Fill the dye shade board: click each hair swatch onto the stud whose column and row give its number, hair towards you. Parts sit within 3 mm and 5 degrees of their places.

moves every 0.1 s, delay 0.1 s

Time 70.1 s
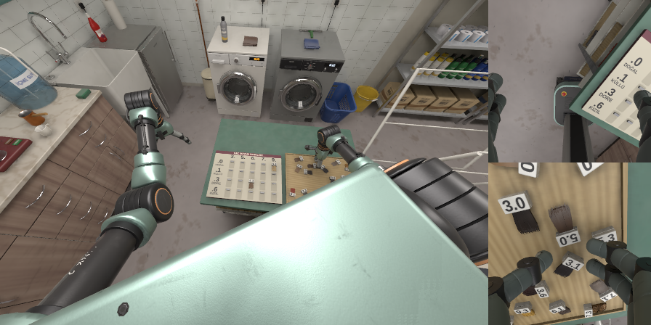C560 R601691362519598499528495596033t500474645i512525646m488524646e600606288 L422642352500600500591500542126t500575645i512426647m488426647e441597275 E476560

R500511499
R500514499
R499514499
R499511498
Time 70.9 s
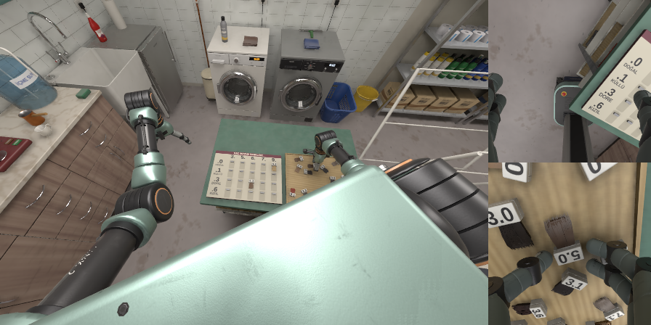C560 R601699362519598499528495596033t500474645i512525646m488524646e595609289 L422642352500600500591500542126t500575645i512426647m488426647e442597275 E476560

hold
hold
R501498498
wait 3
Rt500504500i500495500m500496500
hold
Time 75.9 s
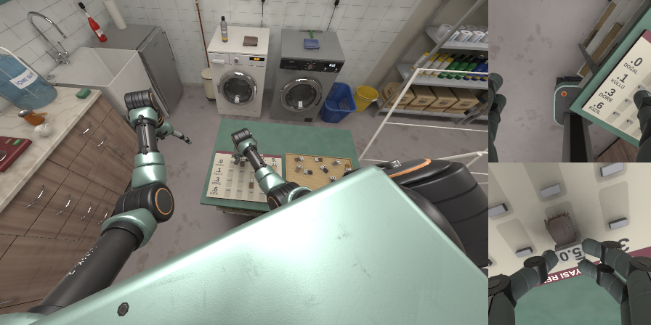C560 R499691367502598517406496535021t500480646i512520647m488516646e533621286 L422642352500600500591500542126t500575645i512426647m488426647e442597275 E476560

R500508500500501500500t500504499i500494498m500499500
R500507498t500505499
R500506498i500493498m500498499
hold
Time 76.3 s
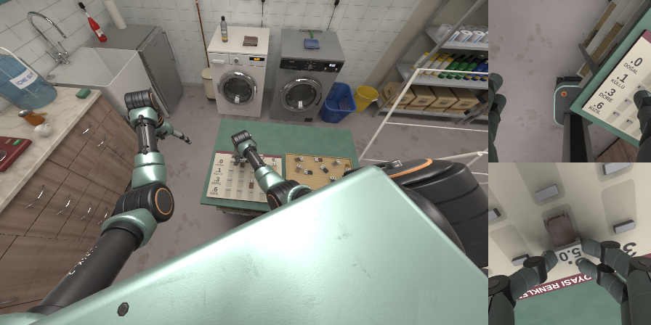C560 R499695367502599517407496537021t500480646i512519647m488516646e533620288 L422642352500600500591500542126t500575645i512426647m488426647e442597275 E476560

Ri500494498
hold
Rt500504499m500501501
Rt500503499i500496499
Rt500501500i500499500m500501500
R500498499t500499500i500501500
Rt500498500i500502500m500501499
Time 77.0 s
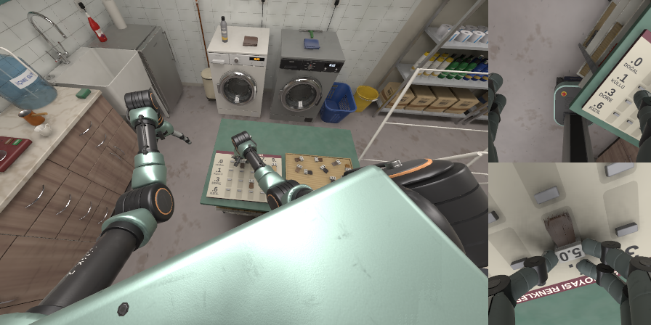C560 R499696367502599517407496537021t500480646i512520647m488516646e533620288 L422642352500600500591500542126t500575645i512426647m488426647e442597275 E476560

R500497499t500496500i500503500m500503500
R500494499t500495500i500504500m500505500
R500491499m500507501
R498489499500500501500m500506501
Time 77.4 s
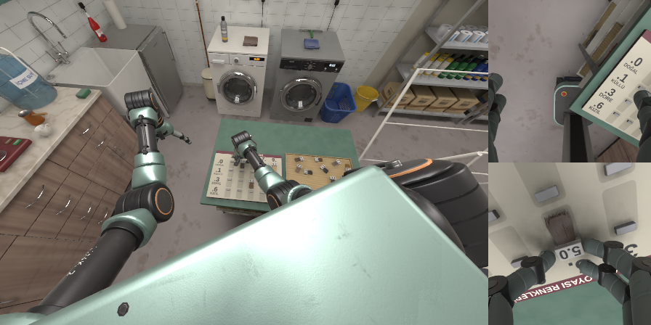C560 R499694367502599517407496537029t500475646i512524647m488519645e533620287 L422642352500600500591500542126t500575645i512426647m488426647e442597275 E476560

R495490500m500505501
R490493502500500503500
R486496504500500504500
R488500504500500504500
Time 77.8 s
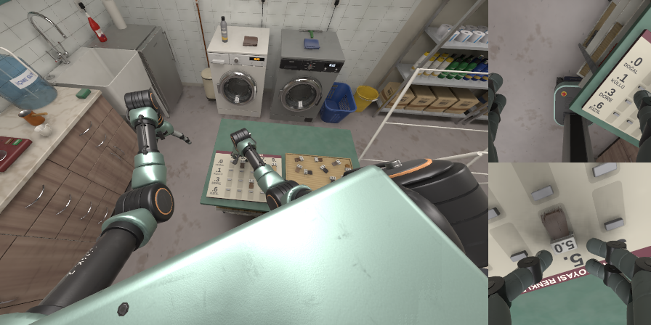C560 R496691368499599517407493537034t500474646i512525647m488524646e532620289 L422642352500600500591500542126t500575645i512426647m488426647e442597275 E476560

R491503503
R497506500501500501500
R500508499
R502510498
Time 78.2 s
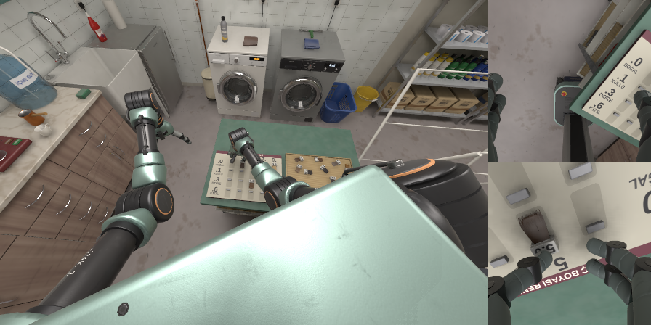C560 R492692369497598517407491537034t500474646i512525647m488524646e531619290 L422642352500600500591500542126t500575645i512426647m488426647e442597275 E476560

R502512498
R501512499
R501511499t500498501
hold
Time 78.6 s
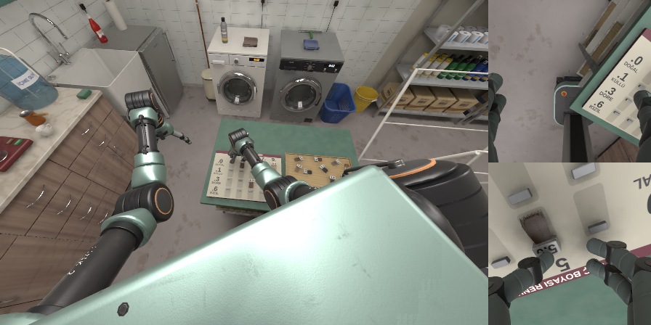C560 R492693371498598518407491537032t500475644i512525647m488524646e530618293 L422642352500600500591500542126t500575645i512426647m488426647e441597277 E476560

hold
R501504499t500497502
R502497499500500502500
R506492498500502502500t500497502
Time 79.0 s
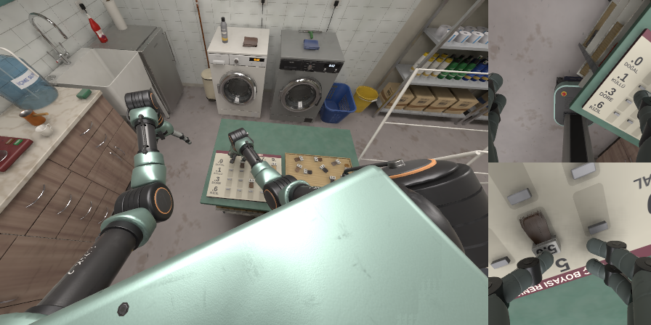C560 R493693370498598517407491537033t500475645i512525647m488524646e531619291 L422642352500600500591500542126t500575645i512426647m488426647e442597276 E476560

R513488497500506502500t500497502
R528488495498515502500t500501500
R544490494496525502500
R560492494495534503500
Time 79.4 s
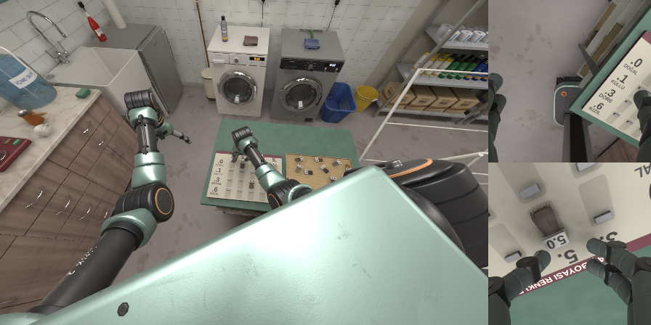C560 R501689368498599515414490550035t500473646i512525647m488524646e539621288 L422642352500600500591500542126t500575645i512426647m488426647e443597275 E476560

R568494494495538503500
R571496494494540502500
R572497494494541501500
R572497494495542500500
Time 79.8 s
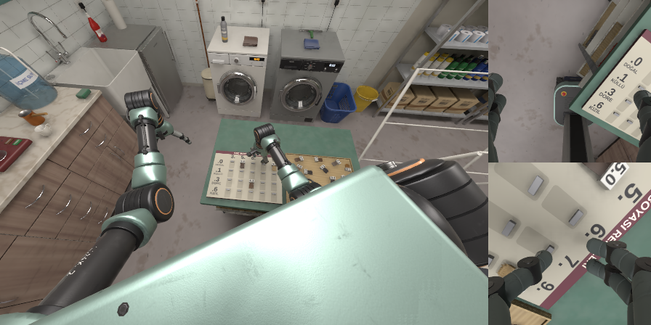C560 R528687366501600508453493588034t500474646i512525647m488524646e560623288 L422642352500600500591500542126t500575645i512426647m488426647e442597275 E476560

R571497493495541499500
R572498492495541498500
R572499492496542497500
R569501493497541496500
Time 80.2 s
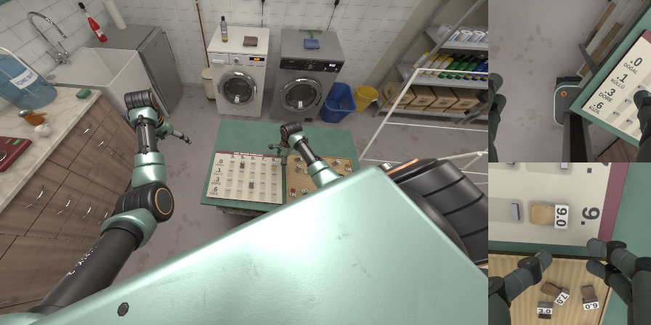C560 R558687364505600499510500599034t500474646i512525647m488524646e583617289 L422642352500600500591500542126t500575645i512426647m488426647e442597275 E476560

R571501493497541495500
R570502493497541495500
R570502493498541494500
R565503493499538494500
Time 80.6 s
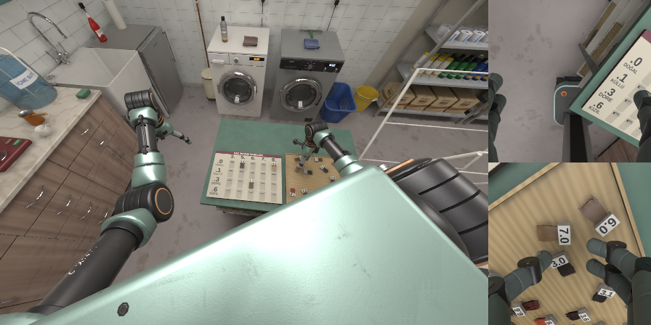C560 R584688362508599492559502581034t500474646i512525647m488524646e594609291 L422642352500600500591500542126t500575645i512426647m488426647e442597275 E476560

R560504493499534494500
R544504495500525495500
R526503497500515496500
R511501497500507498500
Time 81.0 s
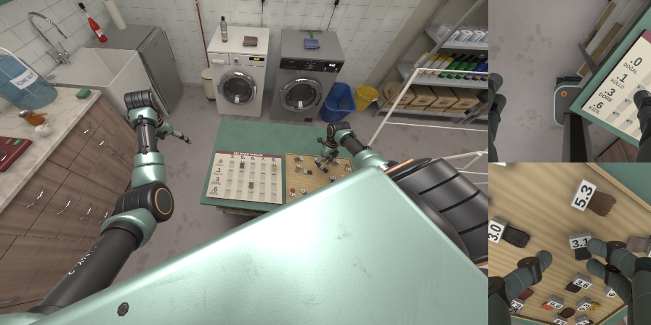C560 R609690360510598486590497542034t500474646i512525647m488524646e601602294 L422642352500600500591500542126t500575645i512426647m488426647e441597275 E476560

R503499498
R500498498500500499500
hold
R499499499
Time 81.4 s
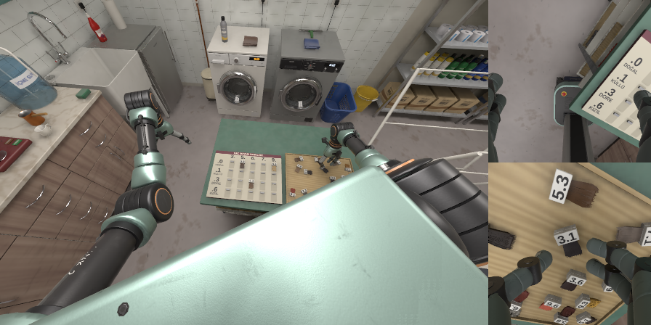C560 R611691359511598485592495539034t500474646i512525647m488524646e601602295 L422642352500600500591500542126t500575645i512426647m488426647e442597275 E476560

hold
hold
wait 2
R499498498
R499498498
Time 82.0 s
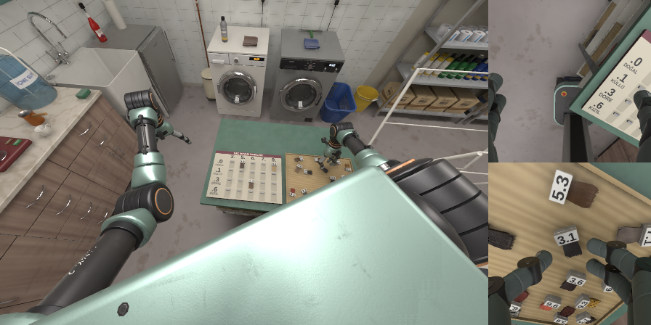C560 R611691360512598485592495539034t500474646i512525647m488524646e601603295 L422642352500600500591500542126t500575645i512426647m488426647e441597275 E476560

hold
hold
R500505498
R500512498
R499515498
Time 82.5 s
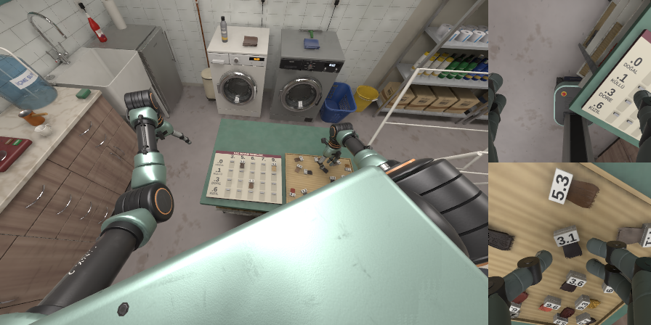C560 R611693360511598485592495539034t500474646i512525647m488524646e599603295 L422642352500600500591500542126t500575645i512426647m488426647e441597275 E476560

R499514498500501500500
R500511499
R500507498
R500503499
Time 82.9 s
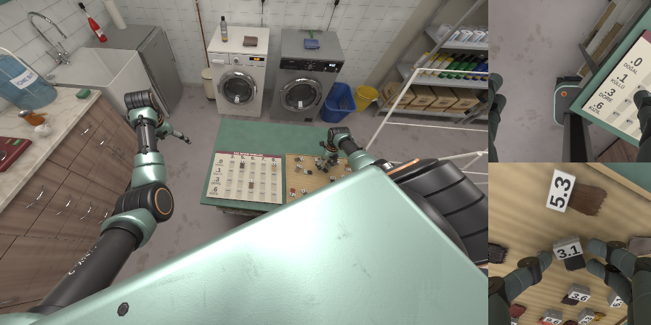C560 R611699359511598484592496538034t500474646i512525647m488524646e595605298 L422642352500600500591500542126t500575645i512426647m488426647e442597275 E476560

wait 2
R499498498
hold
Rt500505499i500495499m500496500
Rt500506499i500494499
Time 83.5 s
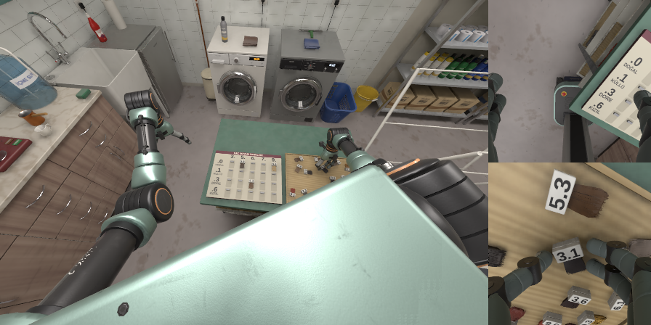C560 R611699359511598484592495538034t500474646i512525647m488524646e595605298 L422642352500600500591500542126t500575645i512426647m488426647e441597275 E476560

Rt500506500i500494500m500496500
Rt500504500i500496500m500496500
Rt500505498i500496499m500496499
Rt500512495i500490496m500491497
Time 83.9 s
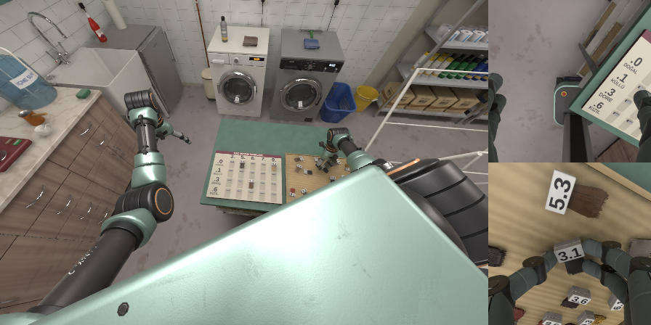C560 R611699359511598484592495538024t500479646i512520647m488520646e595605298 L422642352500600500591500542126t500575645i512426647m488426647e441597275 E476560

R500497498t500515493i500487495m500489496
R500488499t500512496i500488496m500493498
R499479499i500486496m500496499
R495476498t500508497m500499500
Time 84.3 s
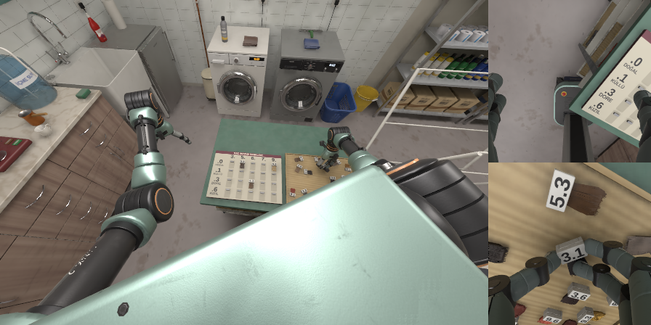C560 R611695360511598485592495538015t500484644i512522647m488510643e598604296 L422642352500600500591500542126t500575645i512426647m488426647e442597275 E476560

R488478497500502500500t500507498i500488496m500500501
R473484497500505500500t500505499i500489497m500502501
R457490496500507500500t500504499m500503501
R442494495500509500500t500503499i500491497m500503501
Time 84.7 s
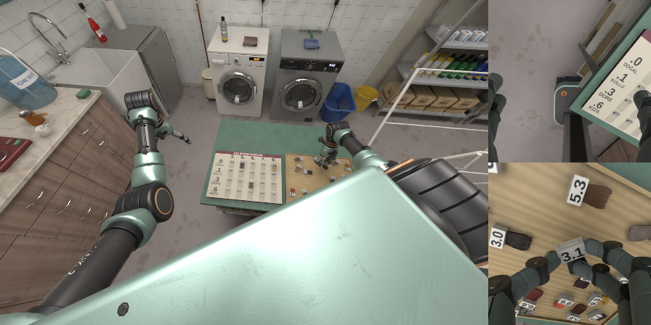C560 R604689359511598484594495534016t500483644i512522647m488511644e600603294 L422642352500600500591500542126t500575645i512426647m488426647e441597275 E476560

R433494496500511500500t500503499m500503501
R430495496500511500500t500502499i500492498m500503501
R430496495499511500500i500492498
R429497495499512500500t500504499i500491498m500501500
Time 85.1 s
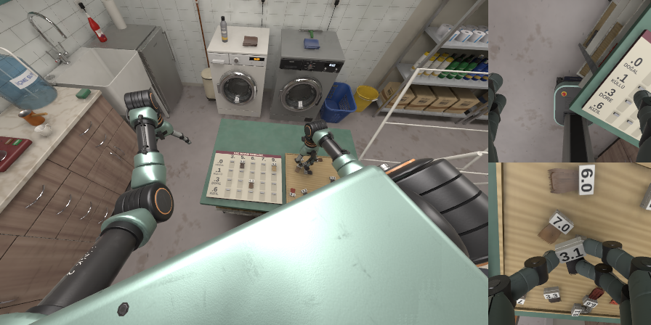C560 R573687357508598483598495518019t500481645i512520647m488514645e587613291 L422642352500600500591500542126t500575645i512426647m488426647e442597275 E476560

R431497496500512500500t500506499m500499500
R429498496500511501500t500507498i500491497
R430498496500511501500
R431499495500511500500t500506498
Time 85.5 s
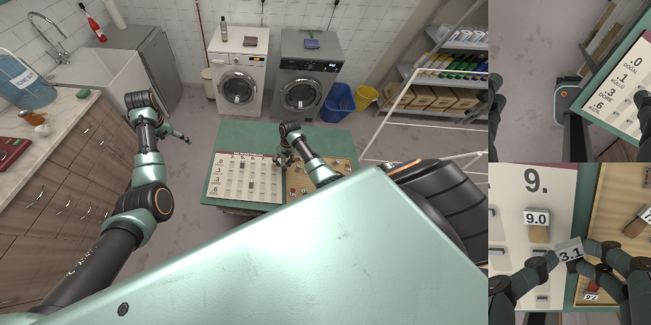C560 R544687356505598481600495501018t500481645i512520647m488513645e567620291 L422642352500600500591500542126t500575645i512426647m488426647e442597275 E476560

R430500495500511500500t500505499i500492498
R428501495500511500500t500504499i500493498m500501500
R430501496500511500500t500503499
R428502496500512500500i500494498m500502501
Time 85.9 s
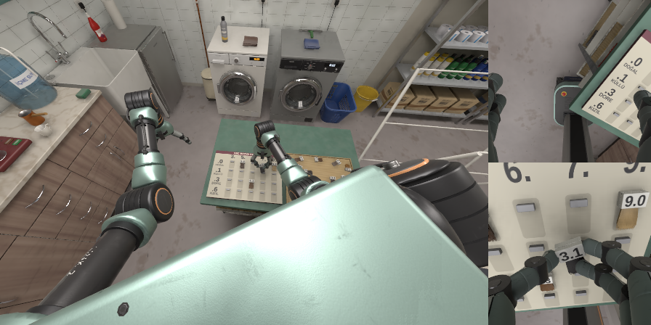C560 R515687354502598480599495485019t500481645i512520647m488514645e545621292 L422642352500600500591500542126t500575645i512426647m488426647e442597275 E476560

R431503497500512500500t500503499
R435504497500511501500
R442504497500509501500
R458504497500507500500
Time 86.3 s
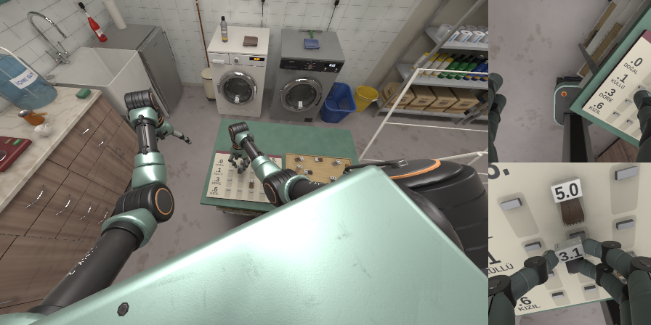C560 R488689353499598479595495470020t500481645i512520647m488515646e527614297 L422642352500600500591500542126t500575645i512426647m488426647e442597275 E476560

R473502497
R489501498501502500500
Rt500503499m500501500
hold
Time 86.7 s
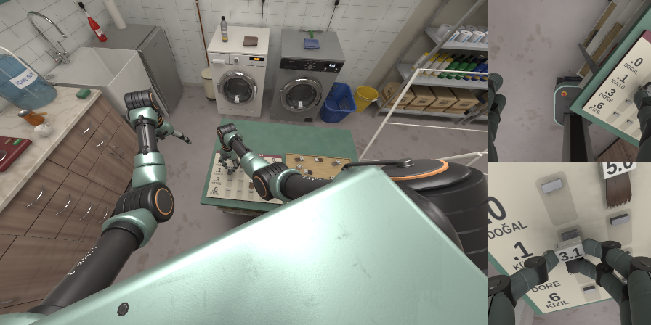C560 R481690352498598480594495466020t500480645i512520647m488515646e522611299 L422642351500600500591500542126t500575645i512426647m488426647e442597275 E476560

R501499499500500501500
hold
Rt500504499i500493498m500499500
hold
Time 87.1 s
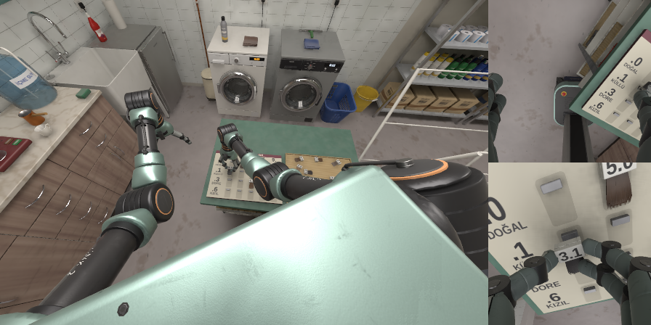C560 R481690353498598480594495466020t500480646i512520647m488515646e523611299 L422642352500600500591500542126t500575645i512426647m488426647e442597275 E476560

hold
R502499498
hold
hold
Ri500494499
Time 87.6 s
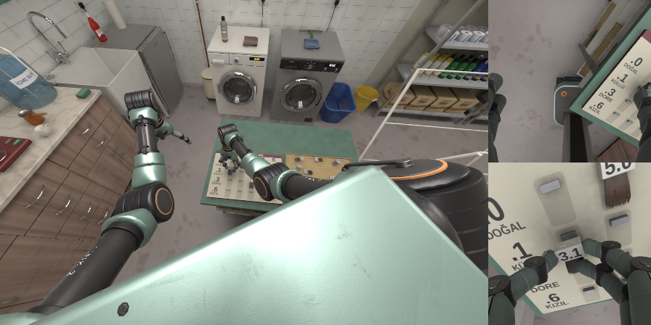C560 R481691352498598480594495466020t500480646i512520647m488515646e523611298 L422642352500600500591500542126t500575645i512426647m488426647e442597275 E476560

Rm500501500
Ri500495499
R501501499499501499500t500503499
R501505500498502499500
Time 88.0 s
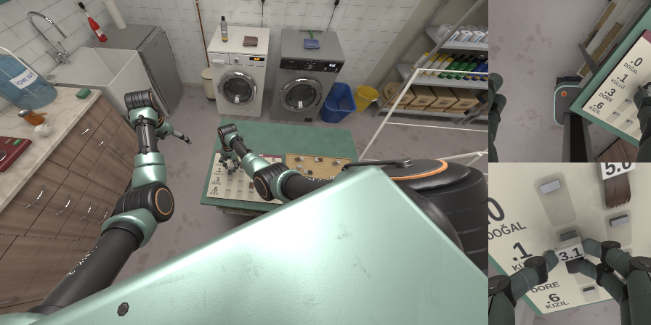C560 R481691352498598479594495466020t500480646i512520647m488516646e523611299 L422642352500600500591500542126t500575645i512426647m488426647e442597275 E476560

R502508501t500502499
R502509500499501500500
R501508498t500503499
R500506498500500500500t500504499i500494498
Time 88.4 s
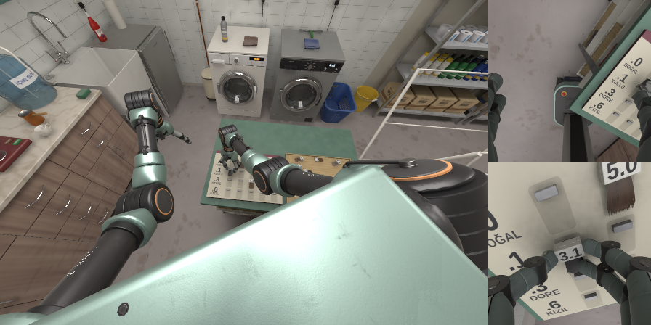C560 R481695353498597477593493464021t500480645i512520647m488516646e522608303 L422642352500600500591500542126t500575645i512426647m488426647e442597275 E476560

R500503499t500505499i500493498m500499500
R501501499
hold
Rt500504499i500494498
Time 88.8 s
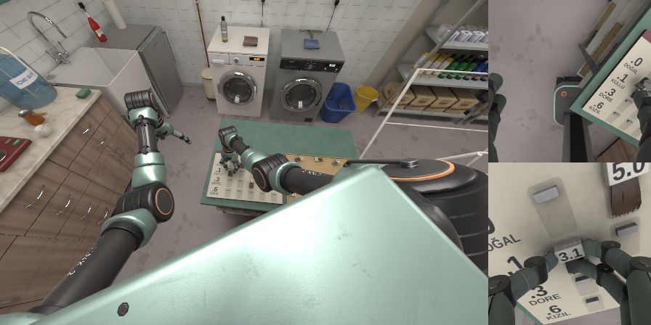C560 R481696353498597477593494465020t500480646i512520647m488515646e522607304 L422642352500600500591500542126t500575645i512426647m488426647e442597275 E476560

Rt500503499m500501500
R501499498t500502499i500497499
R501498498t500501500i500500501m500501500
Rt500499500i500502500m500501500
R501497499t500497500i500503500m500503500
R501495498t500496500i500504500m500504500
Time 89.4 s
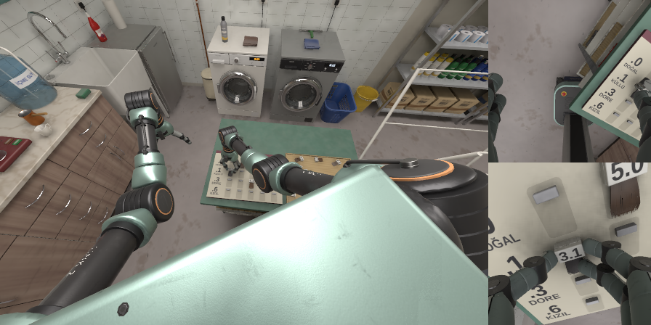C560 R481696353498597478593494465022t500479646i512521647m488516646e522608303 L422642352500600500591500542126t500575645i512426647m488426647e442597275 E476560

R501492498t500495500i500505500m500507501
R501490498i500503500m500506501
R503488498500500499500
R507490496m500503500
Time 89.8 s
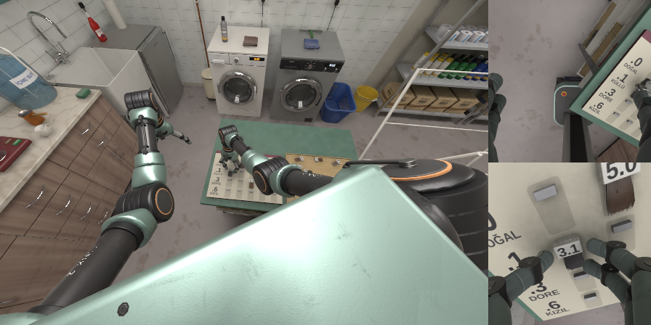C560 R482693353498597478593494465033t500474646i512525647m488523647e522610301 L422642352500600500591500542126t500575645i512426647m488426647e442597275 E476560

R513494494500500498500
R515498495500500497500
R513502496499500497500
R508505497
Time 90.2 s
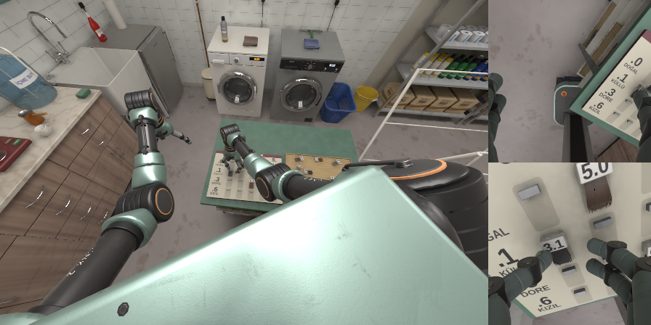C560 R486691352501597478593490465034t500474646i512525647m488525647e525612298 L422642352500600500591500542126t500575645i512426647m488426647e442597275 E476560

R502508498500500499500
R499509498
R500511498
R501512497
